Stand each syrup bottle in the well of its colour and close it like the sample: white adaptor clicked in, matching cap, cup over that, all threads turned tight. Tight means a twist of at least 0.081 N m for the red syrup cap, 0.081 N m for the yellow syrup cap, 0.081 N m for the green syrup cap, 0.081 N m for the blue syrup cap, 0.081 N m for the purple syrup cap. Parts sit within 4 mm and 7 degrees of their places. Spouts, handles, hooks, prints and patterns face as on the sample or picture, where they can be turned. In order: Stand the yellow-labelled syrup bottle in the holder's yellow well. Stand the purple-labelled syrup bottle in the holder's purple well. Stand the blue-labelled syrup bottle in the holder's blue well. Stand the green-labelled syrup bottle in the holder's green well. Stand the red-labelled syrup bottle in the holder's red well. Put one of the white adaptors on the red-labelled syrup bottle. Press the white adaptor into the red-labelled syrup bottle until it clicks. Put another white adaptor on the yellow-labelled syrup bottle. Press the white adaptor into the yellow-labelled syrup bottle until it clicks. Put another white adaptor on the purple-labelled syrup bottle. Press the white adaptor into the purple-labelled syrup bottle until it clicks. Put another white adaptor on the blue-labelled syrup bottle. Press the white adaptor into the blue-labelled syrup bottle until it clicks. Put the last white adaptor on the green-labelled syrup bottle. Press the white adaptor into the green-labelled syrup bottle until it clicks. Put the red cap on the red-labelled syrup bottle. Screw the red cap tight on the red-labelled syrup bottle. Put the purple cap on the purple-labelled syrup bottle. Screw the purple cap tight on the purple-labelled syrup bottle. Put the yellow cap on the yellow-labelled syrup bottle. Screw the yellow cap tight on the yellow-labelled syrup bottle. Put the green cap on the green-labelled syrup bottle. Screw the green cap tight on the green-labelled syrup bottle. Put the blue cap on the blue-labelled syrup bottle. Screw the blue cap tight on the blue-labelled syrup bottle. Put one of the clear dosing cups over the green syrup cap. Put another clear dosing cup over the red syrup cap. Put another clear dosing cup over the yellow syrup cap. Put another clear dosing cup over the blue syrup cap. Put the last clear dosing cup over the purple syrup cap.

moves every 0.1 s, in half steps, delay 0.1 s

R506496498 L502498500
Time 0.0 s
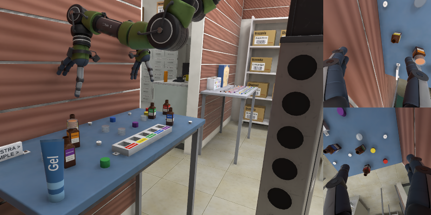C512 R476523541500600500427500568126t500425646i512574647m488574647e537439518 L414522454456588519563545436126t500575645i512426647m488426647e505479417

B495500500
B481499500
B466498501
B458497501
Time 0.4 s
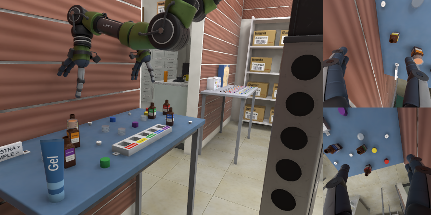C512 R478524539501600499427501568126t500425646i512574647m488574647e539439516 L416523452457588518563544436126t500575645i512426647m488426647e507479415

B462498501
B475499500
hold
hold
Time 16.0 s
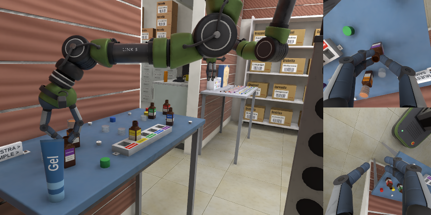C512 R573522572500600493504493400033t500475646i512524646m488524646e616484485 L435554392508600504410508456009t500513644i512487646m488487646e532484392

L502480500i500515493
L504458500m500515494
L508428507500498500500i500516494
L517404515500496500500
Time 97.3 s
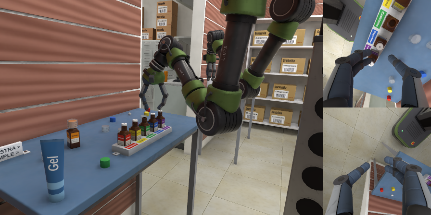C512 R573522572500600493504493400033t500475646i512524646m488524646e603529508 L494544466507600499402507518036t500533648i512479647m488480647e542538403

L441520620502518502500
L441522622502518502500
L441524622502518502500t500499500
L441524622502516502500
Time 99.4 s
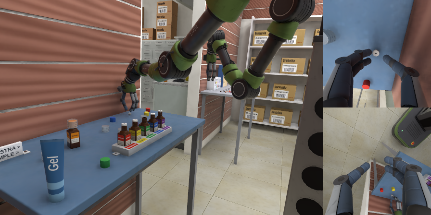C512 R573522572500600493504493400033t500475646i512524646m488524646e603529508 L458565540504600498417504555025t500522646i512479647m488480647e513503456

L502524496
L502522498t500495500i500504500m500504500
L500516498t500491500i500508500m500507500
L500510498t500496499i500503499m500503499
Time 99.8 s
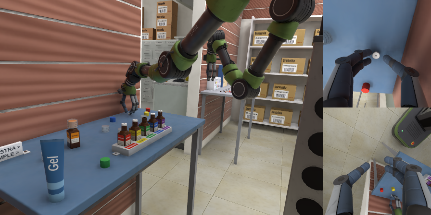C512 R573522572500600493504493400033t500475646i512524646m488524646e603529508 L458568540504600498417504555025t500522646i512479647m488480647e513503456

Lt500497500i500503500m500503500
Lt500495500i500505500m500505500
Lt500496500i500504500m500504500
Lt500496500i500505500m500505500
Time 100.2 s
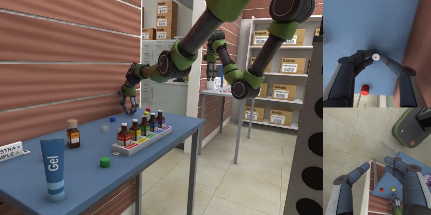C512 R573522572500600493504493400033t500475646i512524646m488524646e603529508 L458570540504600498417504555015t500516645i512484646m488484646e513502456

Lt500498499i500502499m500501499
Lt500494497i500504498m500503498
Lt500490495i500507497m500506497
L502496496t500491496
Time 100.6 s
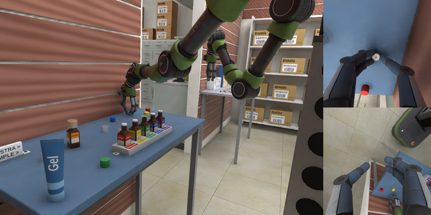C512 R573522572500600493504493400033t500475646i512524646m488524646e603529508 L458570540504600498417504555010t500513646i512487647m488487646e513502456

L503484490i500508497m500507498
L506472480500498500500
L511464457500496500500
L519462431498494500500
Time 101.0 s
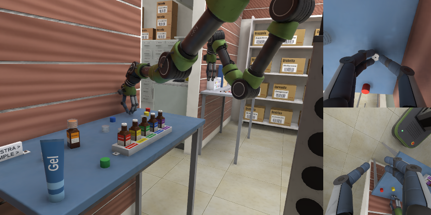C512 R573522572500600493504493400033t500475646i512524646m488524646e603529508 L458568539504600498417504555008t500512644i512487646m488487646e513504455

L527462404498494498500
L535464386498492498500
L538466375500492498500
L538468373498492498500
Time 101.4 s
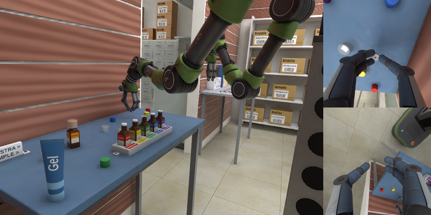C512 R573522572500600493504493400033t500475646i512524646m488524646e603529508 L462562525504600498415504552007t500512644i512487646m488488646e519517443

L536468372498492498500
L538468373498492498500
L538468373498492498500
L538468373498492498500
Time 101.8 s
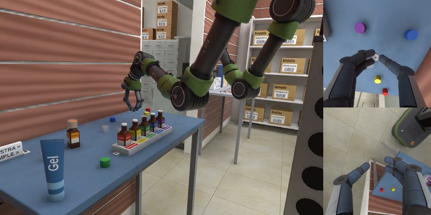C512 R573522572500600493504493400033t500475646i512524646m488524646e603529508 L469556504505600498412505548007t500512644i512487646m488488646e526528427

L536470372498492498500
L536470372498492498500
L536470374496492498500
L538468375496492498500
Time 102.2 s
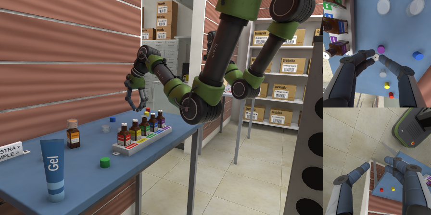C512 R573522572500600493504493400033t500475646i512524646m488524646e603529508 L475551482505600499410505543007t500512644i512487646m488488646e533534413

L536470376498492498500
L535474380498492500500
L530482394498492500500
L527490412498494498500
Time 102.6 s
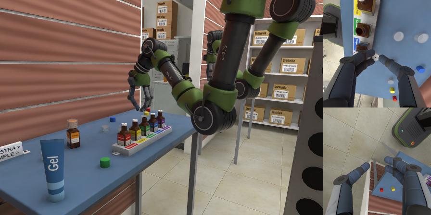C512 R573522572500600493504493400033t500475646i512524646m488524646e603529508 L481546461506600498408506539007t500512644i512487646m488488646e541538401

L519502437498494498500
L511510459
L506510478
hold
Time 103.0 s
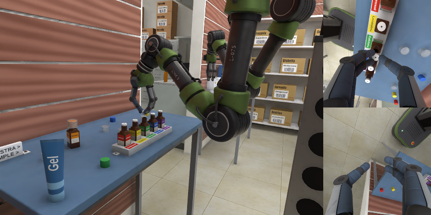C512 R573522572500600493504493400033t500475646i512524646m488524646e603529508 L485545449507600498407507536007t500512644i512487646m488488646e547538393

hold
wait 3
L502500500
hold
hold
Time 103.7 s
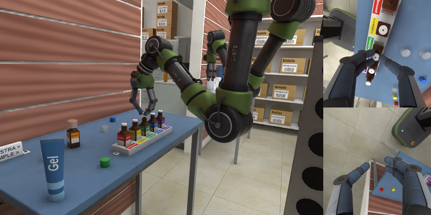C512 R573522572500600493504493400033t500475646i512524646m488524646e603529508 L485546448507600497407507536007t500512644i512487646m488488646e548538392

Lt500494498i500509496m500507497
hold
hold
L500506498
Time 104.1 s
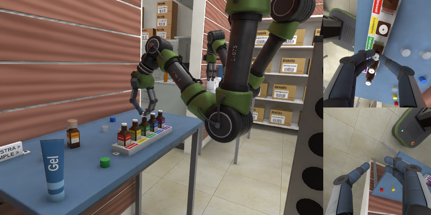C512 R573522572500600493504493400033t500475646i512524646m488524646e603529508 L485546448507600497407507536007t500512645i512488646m488488646e548538392

L500512498i500507498m500506498
L500518498
L500522498
L502526498
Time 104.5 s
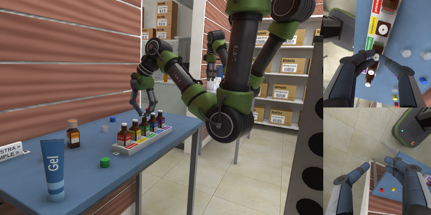C512 R573522572500600493504493400033t500475646i512524646m488524646e603529508 L485548448507600497407507536008t500512645i512488646m488488646e548538392

L502530498
L502528498
L500522498t500491497i500506498
L500506498
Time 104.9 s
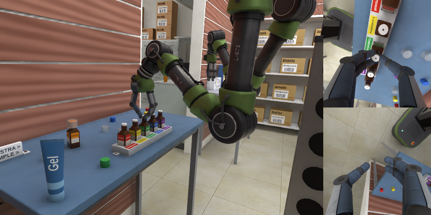C512 R573522572500600493504493400033t500475646i512524646m488524646e603529508 L485550448506600498407507536007t500512645i512488645m488489645e549538391

L500490498
L502484498
L502482498
L502484496
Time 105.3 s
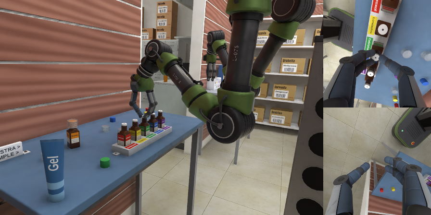C512 R573522572500600493504493400033t500475646i512524646m488524646e603529508 L485549448507600497407508535007t500512645i512487646m488488646e549539391

hold
hold
hold
L500498500
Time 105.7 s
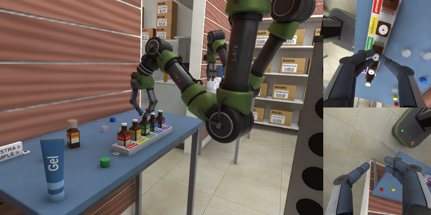C512 R573522572500600493504493400033t500475646i512524646m488524646e603529508 L485547448507600497407507536007t500512645i512487646m488488646e548538392

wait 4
L502498498
hold
hold
L502508498
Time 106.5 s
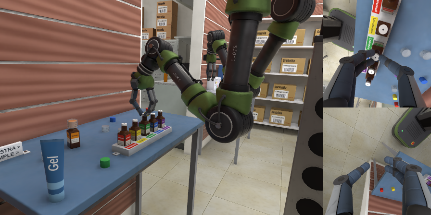C512 R573522572500600493504493400033t500475646i512524646m488524646e603529508 L485547448507600497407507536007t500512645i512487646m488488646e548538392

L500518498t500494498i500506498m500505498
L500518498t500498499i500502499m500502499
Lt500501500i500499500m500499500
Lt500502500i500498500m500497500
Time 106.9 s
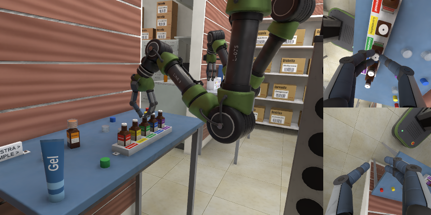C512 R573522572500600493504493400033t500475646i512524646m488524646e603529508 L485549448507600497407507536008t500512645i512487646m488488646e549538391

Lt500503500i500496500m500496500
Lt500504500i500495500m500495500
Lt500507500i500493500m500493500
Li500495500m500496500
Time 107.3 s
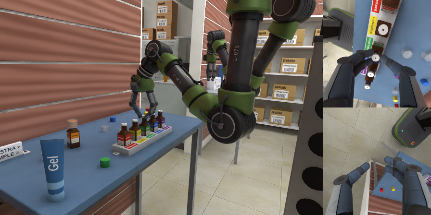C512 R573522572500600493504493400033t500475646i512524646m488524646e603529508 L485550448507600497407507536016t500516645i512483646m488483646e549538391

Li500498500
Lm500499501
L502496498
L502484498
L502470498
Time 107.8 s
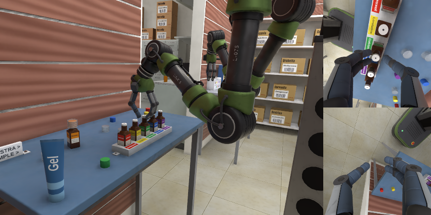C512 R573522572500600493504493400033t500475646i512524646m488524646e603529508 L485550448507600497407507536024t500521645i512479646m488480646e549538391

L510466495
L523472492
L531484488
L531496486
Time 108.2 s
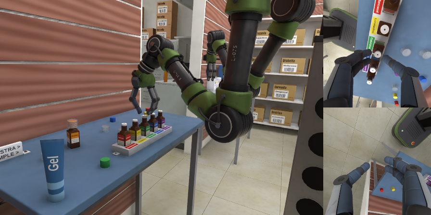C512 R573522572500600493504493400033t500475646i512524646m488524646e603529508 L486545448507600498407507535024t500521645i512480646m488479647e548538392

L523506490
L511512493
L504522498
L500528498
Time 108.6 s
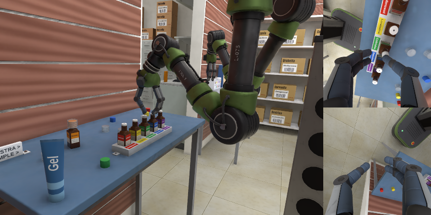C512 R573522572500600493504493400033t500475646i512524646m488524646e603529508 L491545446507600497407507536024t500521645i512480646m488479647e551538389

L500530498500500498500
L502536498t500502502
L504536496t500504503
Lt500506504
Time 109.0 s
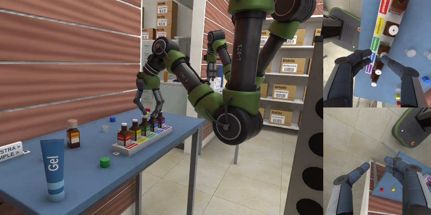C512 R573522572500600493504493400033t500475646i512524646m488524646e603529508 L490547446506600498407506535020t500517642i512480646m488479647e552538388

Lt500508505
Lt500509505
Lt500511506
R496496498 L506524496t500512506
R482490497 L504506498t500513506
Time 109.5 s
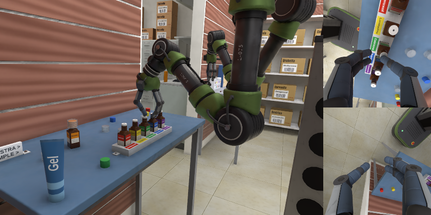C512 R573522572500600493504493400033t500475646i512524646m488524646e603529508 L490548446505600499407505535019t500516643i512480646m488479647e552538387

R464486495500498500500 L500490498496500496500t500519505i500496501m500496500
R432488493 L494478494498492496500t500520504i500495501
R406494491500496500500 L491470485498482498500t500519503m500496500
R385500487 L485466465500470498500t500504499
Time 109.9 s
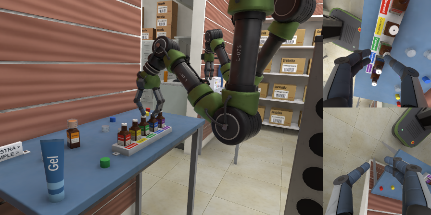C512 R568521572500600493504493400033t500475646i512524646m488524646e600528509 L490546446506600498406506534035t500529648i512477647m488477647e551539389

R375504484502496500500 L476466442500464500500t500493498i500499500
R369508484 L466470419500460500500t500490497
R365510486 L459472405500458500500
R365510486502498502500 L456476394500456500500t500496499
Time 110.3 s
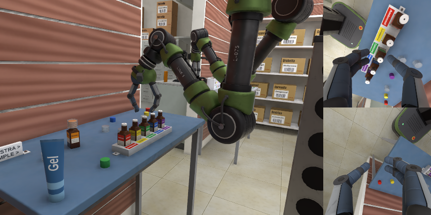C512 R547522570501600493506493400033t500475646i512524646m488524646e590524509 L486541438507600499401507516038t500530647i512475647m488475647e549538391

R365512488502496502500 L452476392500456500500
R365512486 L452478390498458500500
R365512486500496500500 L452478390498458500500
R365510488 L454478388498464500500
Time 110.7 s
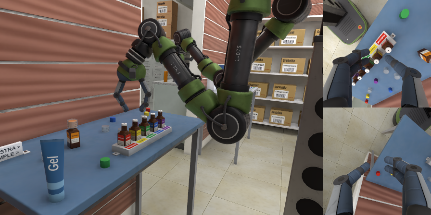C512 R523524568501600494508494401033t500474646i512524646m488524646e578518509 L478536420507600502401507490034t500526646i512475647m488475647e547538392

R369514488500496502500 L454476388498468502500
R377528489502496502500 L454476388498472502500
R388546489502496502500 L452476390498472502500
R406572491 L452478390498474500500
